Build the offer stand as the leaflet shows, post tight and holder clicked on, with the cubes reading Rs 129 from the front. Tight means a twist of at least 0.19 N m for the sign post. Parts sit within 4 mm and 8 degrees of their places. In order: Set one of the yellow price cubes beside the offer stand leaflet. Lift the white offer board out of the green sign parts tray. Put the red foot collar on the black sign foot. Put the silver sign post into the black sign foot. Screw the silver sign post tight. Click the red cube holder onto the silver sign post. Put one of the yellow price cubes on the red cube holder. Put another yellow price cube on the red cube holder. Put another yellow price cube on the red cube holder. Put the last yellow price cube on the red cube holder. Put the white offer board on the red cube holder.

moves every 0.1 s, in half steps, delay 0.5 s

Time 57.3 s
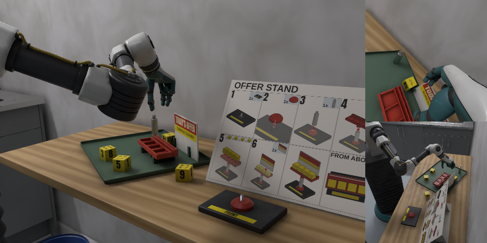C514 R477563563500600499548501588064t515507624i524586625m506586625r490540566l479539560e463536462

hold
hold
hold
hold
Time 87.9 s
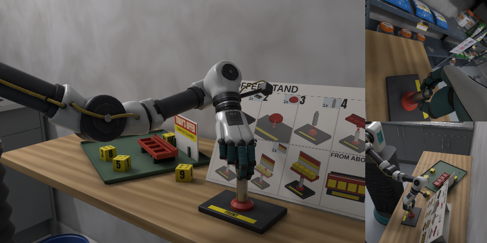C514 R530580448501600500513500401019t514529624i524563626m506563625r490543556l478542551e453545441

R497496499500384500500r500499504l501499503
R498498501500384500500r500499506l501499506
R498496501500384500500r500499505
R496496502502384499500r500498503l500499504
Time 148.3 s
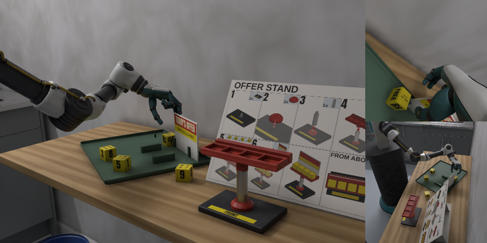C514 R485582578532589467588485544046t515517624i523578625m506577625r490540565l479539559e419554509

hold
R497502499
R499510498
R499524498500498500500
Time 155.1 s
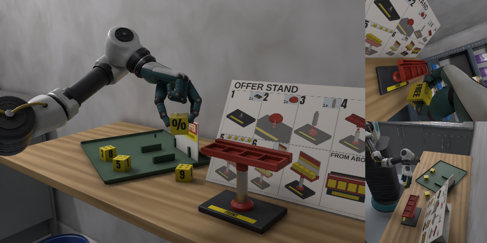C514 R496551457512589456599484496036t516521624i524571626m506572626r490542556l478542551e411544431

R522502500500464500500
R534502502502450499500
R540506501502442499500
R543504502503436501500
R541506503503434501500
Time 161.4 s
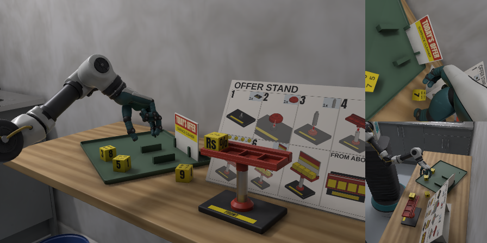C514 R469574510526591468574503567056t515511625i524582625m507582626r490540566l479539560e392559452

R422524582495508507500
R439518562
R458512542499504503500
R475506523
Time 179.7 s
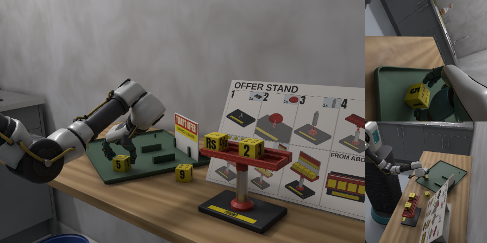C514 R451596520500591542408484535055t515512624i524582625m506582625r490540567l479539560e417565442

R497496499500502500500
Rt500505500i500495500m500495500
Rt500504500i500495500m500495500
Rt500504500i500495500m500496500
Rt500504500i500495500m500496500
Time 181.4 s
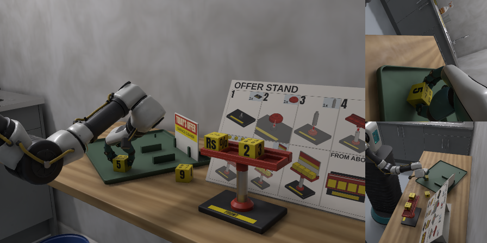C514 R451597520501591542408484536036t515521624i524571626m506573625r490540563l479539557e417566441

R559430443500546500500
R572428428500558500500
R578428423500564500500r499501499l500501499
R581432419500566500500
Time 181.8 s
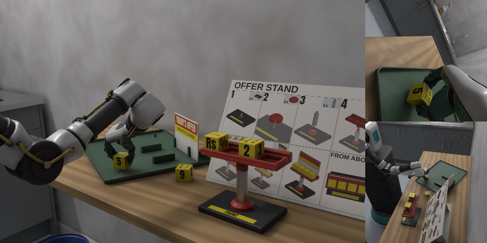C514 R452593519502590543409484538036t515521624i524571625m506572625r491540560l479540554e417566441

R584432420500566500500
R584432420500566500500t502515497r500501499l500501499
R584430420500566500500
R584430420500566500500
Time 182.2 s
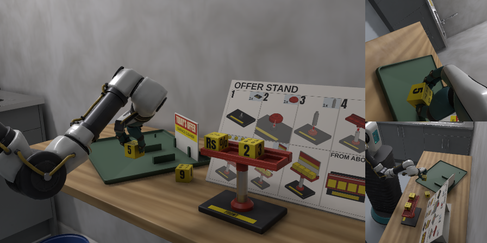C514 R464581508515590540425484564036t515521624i524571625m506572625r491541557l479540552e422569429

R583432423500566500500
R586430421499568498500
R585432424499566498500
R585430424499566498500
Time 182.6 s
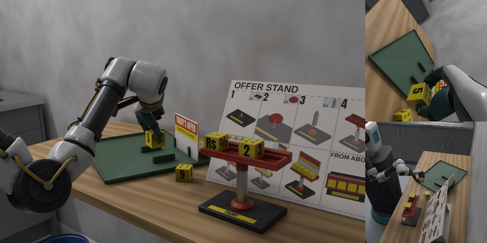C514 R481568492530591530460484590036t516521624i524571625m506572625r490542556l478542551e431568411

R585432424500566500500
R585436424500566500500
R581444428500562500500
R568464439497552499500
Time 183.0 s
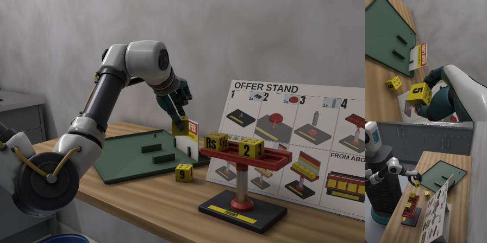C514 R499556476540591514502484599036t516521624i524571625m506572625r490542556l478542551e439562398

R551492454497540499500
R533526471497526499500
R514556487500514500500t500515497r500501500
R502572495
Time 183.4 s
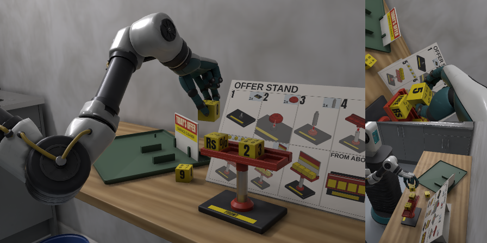C514 R515544461542591497543483589036t516521624i524571625m506572625r490542556l478542551e446555394

R497572499
R497556499499500498500
R496538502
R496518502
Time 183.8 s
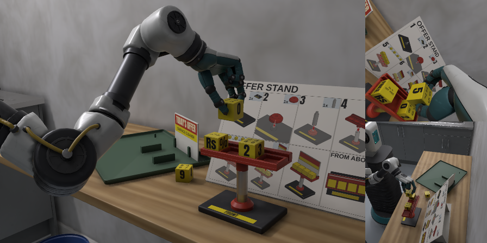C514 R525544452540591486563484576036t516521624i524571625m506572625r490542556l478542551e448552397

hold
hold
hold
hold
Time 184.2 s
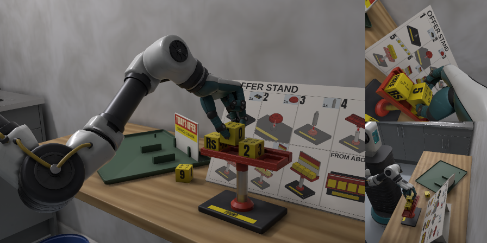C514 R525557452540591486564484575036t515521624i524571625m506572625r490543556l478542551e443557393

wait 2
R497498499498500501500
R497504499496498502500
R498508501495498503500
R498508501494498501500
R498506501496498500500
R497508499
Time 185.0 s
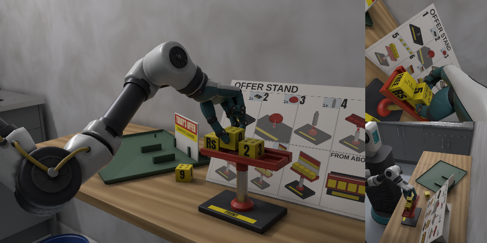C514 R525559452540591486564484575036t515521624i524571625m506572625r490543556l478542551e442559393

R497510499
R497510499
hold
R497502499
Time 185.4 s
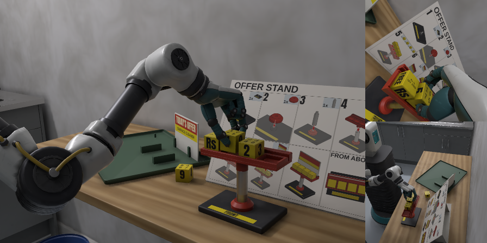C514 R525561452539591483563487577036t515521624i524571625m506572625r490543556l478542551e442559395

hold
hold
hold
Rt500507499i500497500m500496499
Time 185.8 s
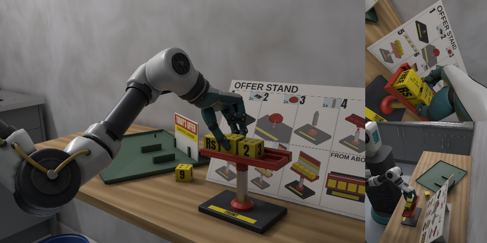C514 R526563452539590483563487577036t515521624i524571625m506572625r490543556l478542551e441560394

Rt500499500i500499500m500499500
Rt500498500i500502500m500502500
Rt500496500i500504500m500504500
Rt500493500i500508500m500508500r500499502l500499501
Rt500494500i500507500r500499504l501497503
R496496502t500497500m500504500l500499504
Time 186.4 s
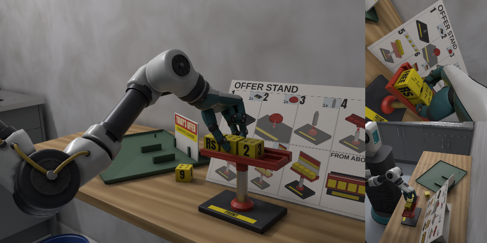C514 R526564452539590483563487577036t515521624i524571625m506572625r490543556l478542551e441560394

Rr500499506l500499503
Rr500499505l500501504
Rr500499505l501499504
R498494501t500499500i500502500m500502500r500500502l501499504
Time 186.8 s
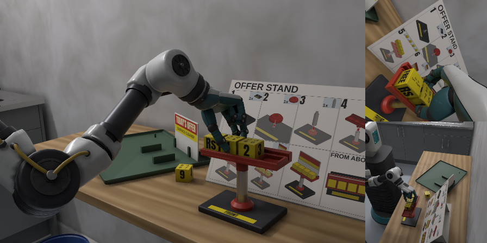C514 R526564452539590483563487577045t515516625i524576625m506577625r490542557l478542551e441560394

R498486501r500500501
R498474501
R495454503
R491440509502498499500
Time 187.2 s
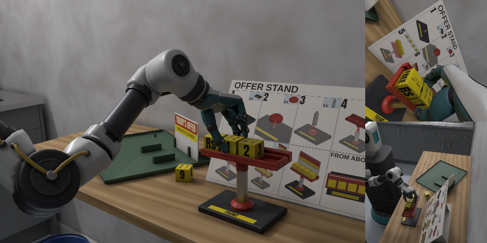C514 R526564452539590483563487577053t515513624i524580625m506580625r490541563l478540556e441560394

R481442525502494499500
R469454546500488500500
R452480572500482500500
R439504591501478497500
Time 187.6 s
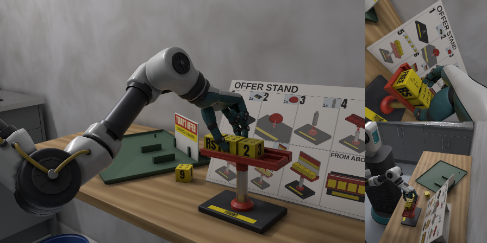C514 R526562452539590483563487577055t515512624i524582625m506582625r490540566l479539559e441559395

R432522603501476497500
R430528609501474497500
R429528611502474499500
R431530606502474499500
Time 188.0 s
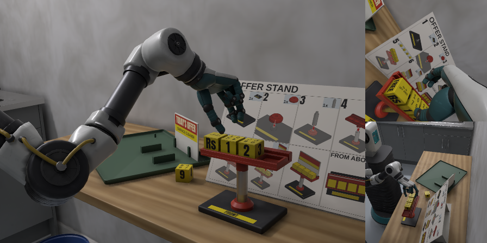C514 R523552456540590485560487579055t515512624i524582625m506582625r490540566l479539560e443558400

R437534596502478499500
R448542580501480497500
R462554556502486499500
R474566534502490499500
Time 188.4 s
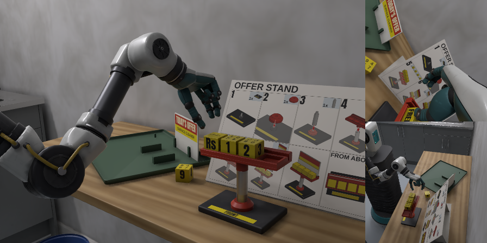C514 R511555475543590492547486587055t515512624i524582625m506582625r490540566l479539560e434564418

R487574515
R494576505
R496572502
R496564500
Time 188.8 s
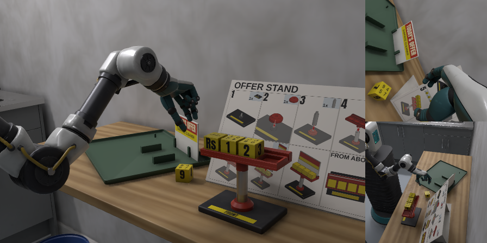C514 R500562494544590499533485593055t515512624i524582625m506582625r490540566l479539560e422568433

R498544501
R497528499
hold
R497502499
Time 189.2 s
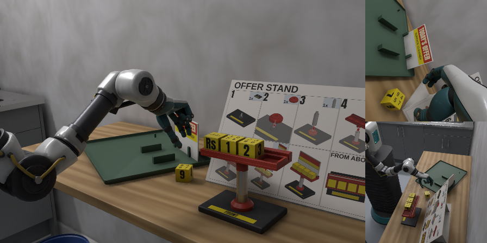C514 R497576499544590502529484594055t515512624i524582625m506582625r490540566l479539560e415571432

hold
hold
R497502499
R497510499
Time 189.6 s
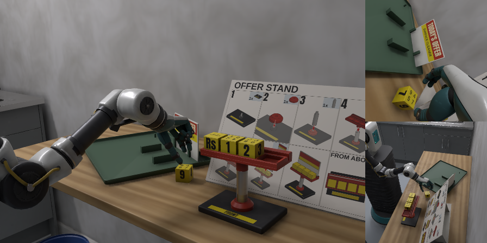C514 R497586499544590502529484594055t515512624i524582625m506582625r490540566l479539560e412574429

R497524499
R498534501
R498538501
R498536501
R497524499
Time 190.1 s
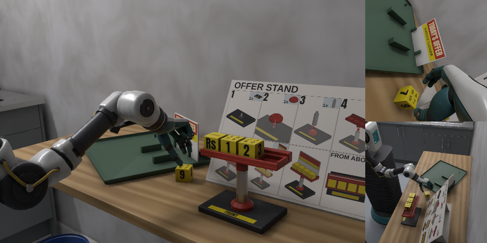C514 R497587499544590502529484594055t515512624i524582625m506582625r490540566l479539560e412574429

R497516499
hold
hold
hold
